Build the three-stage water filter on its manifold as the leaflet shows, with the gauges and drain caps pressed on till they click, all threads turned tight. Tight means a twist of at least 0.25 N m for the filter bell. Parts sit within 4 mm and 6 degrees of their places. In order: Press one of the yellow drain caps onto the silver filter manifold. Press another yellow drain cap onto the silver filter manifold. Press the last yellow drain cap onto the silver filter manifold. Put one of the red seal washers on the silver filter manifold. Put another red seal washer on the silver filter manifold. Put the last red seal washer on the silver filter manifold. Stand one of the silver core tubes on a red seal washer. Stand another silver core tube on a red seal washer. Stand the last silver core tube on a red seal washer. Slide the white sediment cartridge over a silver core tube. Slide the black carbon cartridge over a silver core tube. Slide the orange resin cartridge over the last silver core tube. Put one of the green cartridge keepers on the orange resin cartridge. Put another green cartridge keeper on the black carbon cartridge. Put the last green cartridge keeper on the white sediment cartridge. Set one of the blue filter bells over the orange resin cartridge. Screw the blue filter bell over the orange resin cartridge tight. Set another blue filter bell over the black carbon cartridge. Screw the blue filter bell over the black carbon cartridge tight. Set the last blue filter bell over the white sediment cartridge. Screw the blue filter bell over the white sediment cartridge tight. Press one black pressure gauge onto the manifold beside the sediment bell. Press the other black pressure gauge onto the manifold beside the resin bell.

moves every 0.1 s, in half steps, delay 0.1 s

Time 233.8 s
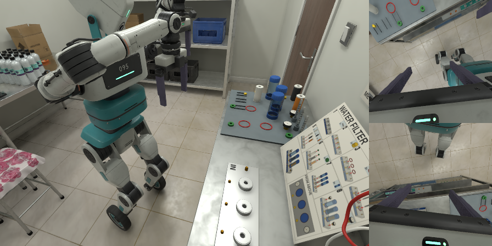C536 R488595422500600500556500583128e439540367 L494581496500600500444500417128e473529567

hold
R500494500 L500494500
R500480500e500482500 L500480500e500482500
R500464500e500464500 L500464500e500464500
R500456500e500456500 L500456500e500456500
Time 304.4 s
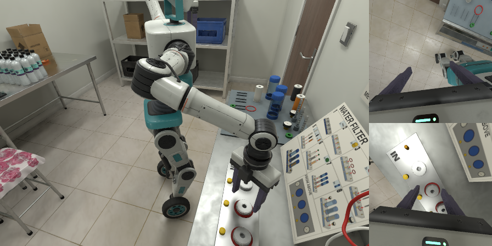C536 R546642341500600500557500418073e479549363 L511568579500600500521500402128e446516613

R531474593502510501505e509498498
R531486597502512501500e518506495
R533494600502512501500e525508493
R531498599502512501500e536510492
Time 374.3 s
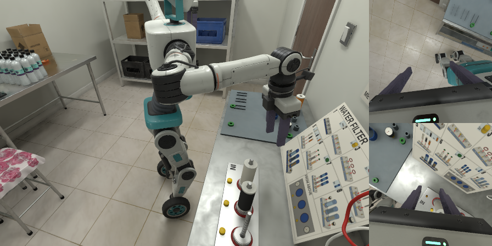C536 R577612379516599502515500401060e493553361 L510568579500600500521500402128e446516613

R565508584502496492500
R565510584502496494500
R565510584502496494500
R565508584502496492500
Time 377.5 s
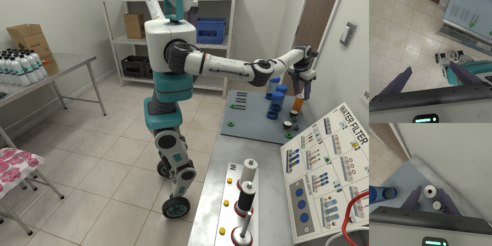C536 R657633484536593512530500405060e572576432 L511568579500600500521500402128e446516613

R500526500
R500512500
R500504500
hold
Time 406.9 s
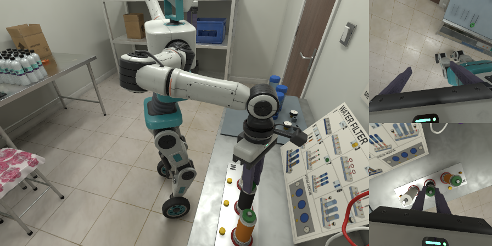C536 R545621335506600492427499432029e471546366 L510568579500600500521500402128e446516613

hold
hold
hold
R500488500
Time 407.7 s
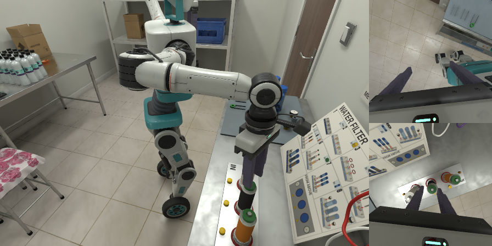C536 R547612341506600493427499431045e471545367 L510568579500600500521500402128e446516613

R528476594503494503500e518496495
R528492600505492504504e523500492
R528502602505492504500e530504490
R527508604505492504500e539506489
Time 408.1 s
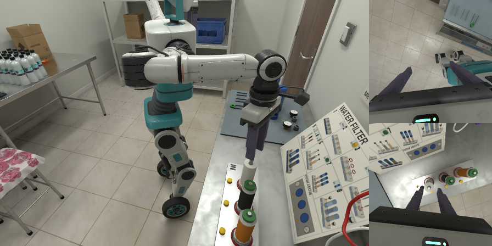C536 R553609362504600495431499428045e475544365 L510568579500600500521500402128e446516613

R527512604505492504500e546510487
R525514604505490504500
R522516602505490506500
R522518602507490506500
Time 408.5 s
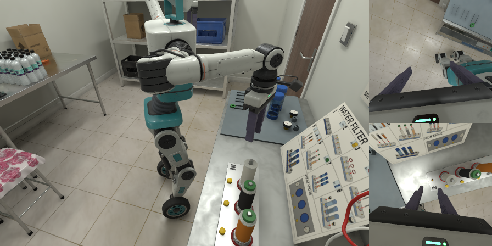C536 R558612382501600497436499424049e483546363 L510568579500600500521500402128e446516613

R522520602507490504500
R517522603505490504500
R517522603505490506500
R515522603505490506500
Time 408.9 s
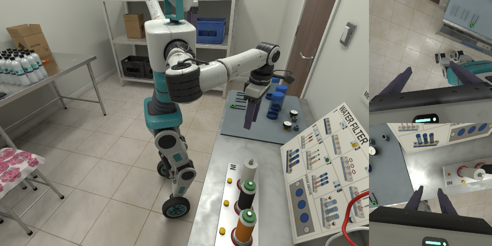C536 R562616405497600500442499419049e500552361 L510568579500600500521500402128e446516613

R515524603505490506500
R513524604505490506500
R513524604505490506500
R511524603505490506500e596554548
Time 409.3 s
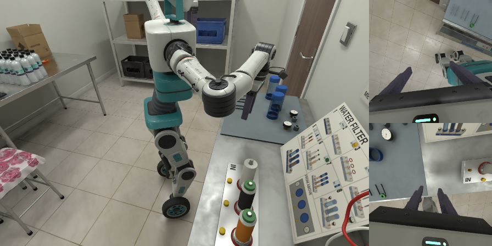C536 R565622430492600503449498414049e528568368 L510568579500600500521500402128e446516613

R509524603505490506500
R509524603505490504500
R507526602505490504500
R504526604505492506500
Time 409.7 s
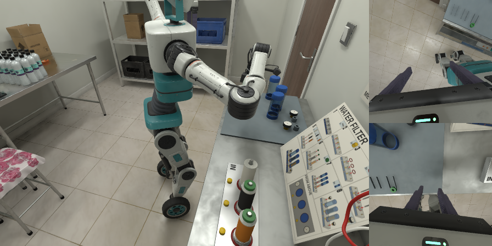C536 R567627450488599505455499411049e543576378 L511568579500600500521500402128e445517613

R504526604503492505500e565518576
R503528601503492503500e558510580
R501528601503492503500
R499530600503492503500
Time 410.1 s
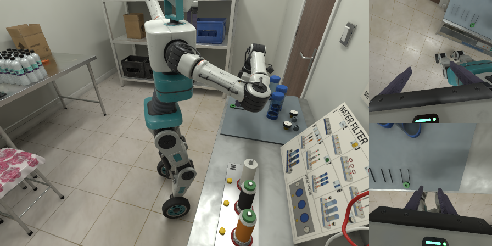C536 R567634475483598505461498408049e561583401 L510568579500600500521500402128e446516613

R501532601503492503500
R499534596503494503500
R498536585503496503500
R498536562
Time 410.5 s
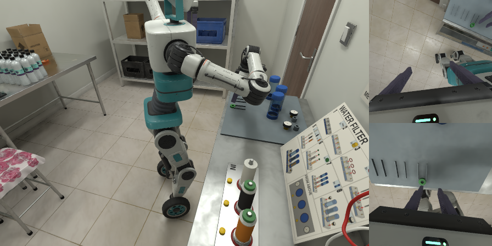C536 R567640494480598505466498406049e566587416 L511568579500600500521500402128e446516613

R500532535
R500524515502500499500
hold
hold
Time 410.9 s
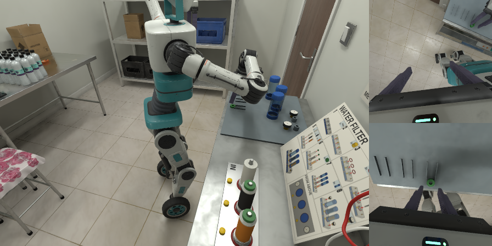C536 R567646501480598506466499406049e567591424 L510568579500600500521500402128e446516613

hold
R502512499
R502526499
R502534499
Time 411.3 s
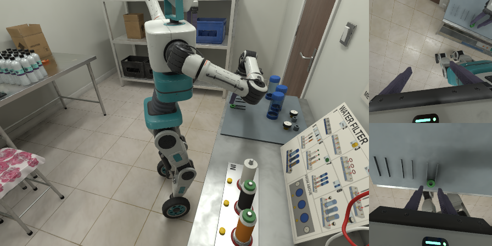C536 R567649501480598506466499406049e566592423 L510568579500600500521500402128e446516613

R500536500
R500530500
R500522500
R500510500
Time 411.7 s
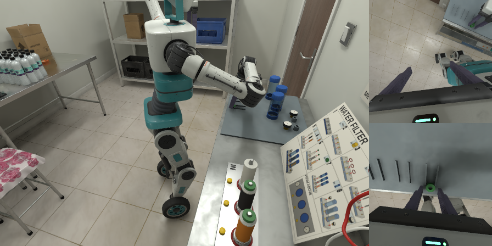C536 R567655501480598506466499406049e565594423 L510568579500600500521500402128e446516613

hold
R500500500
R500500500500500500460
R500500500500500500460
R500500500500500500460
R500500500500500500460
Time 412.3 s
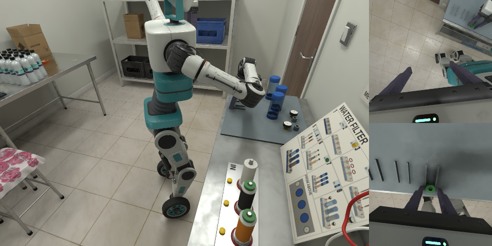C536 R567656501480598507466499406042e565595423 L510568579500600500521500402128e446516613

R500500500500500500490
R500500500500500500490
R500490500500500500490
R500472500
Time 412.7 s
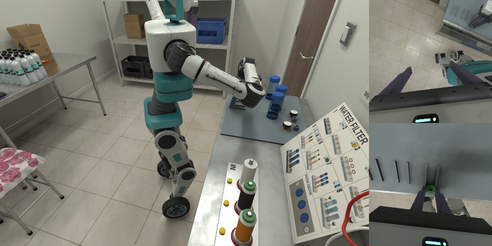C536 R567655501480598506466499406030e565595423 L510568579500600500521500402128e446516613

R500446500
R502422501
R501410490
R498410472e515438477
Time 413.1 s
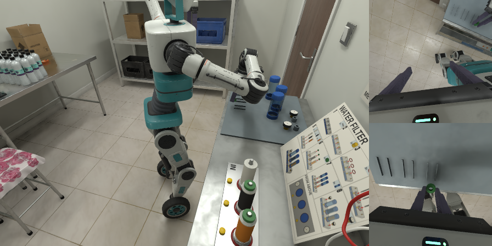C536 R567642501481598507466500406030e567590423 L511568579500600500521500402128e446516613

R493424448499504502500e505442449
R490442422499508502500e488462428
R488458407499512502500
R488464400499514502500
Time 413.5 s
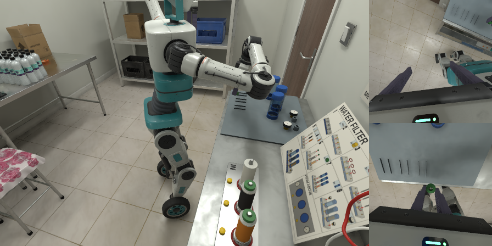C536 R566627487481598508462500407030e567580413 L510568579500600500521500402128e446516613

R487470398498514501500
R487472398498514501500
R487474398499516502500
R487474396499516502500
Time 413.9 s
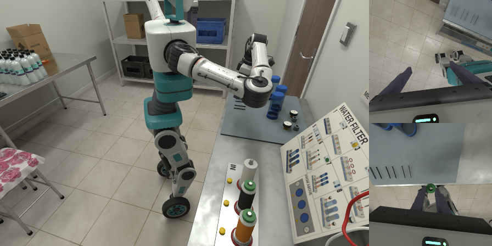C536 R563620465482598510452500412030e557575392 L511568579500600500521500402128e446517613

R487476396498516501500
R487478396498518501500
R489478397498518501500
R489476397498518501500
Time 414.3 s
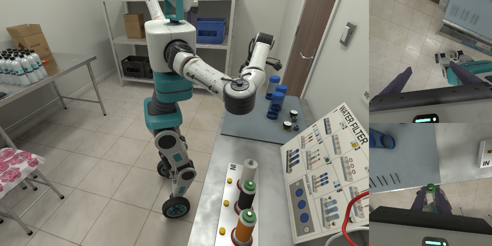C536 R561614443484598512440500420030e539569373 L511568579500600500521500402128e446517613

R489478397500518500500
R487478396500518500500
R487478398498518501500
R489478398498518501500
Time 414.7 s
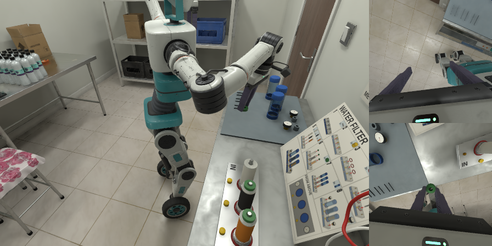C536 R558609420485598514430500429030e515560363 L510568579500600500521500402128e446517613

R489480397498518499500
R487480396498518499500
R487480396498516499500
R489482397498516501500
